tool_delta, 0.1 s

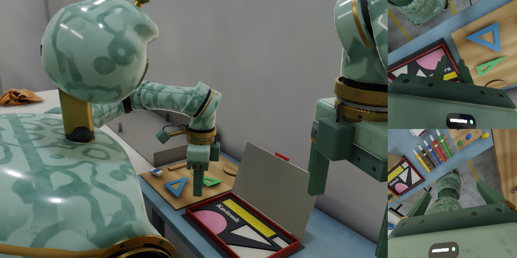R 175 236 337, 0 100 0, 27 0 -96, 110. L 12 439 726, -2 100 -1, 10 1 100, 29. Base. Camera 1369, 0 37 93, 100 0 0

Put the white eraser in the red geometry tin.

R500500500 L516518497500500461500 B500500500
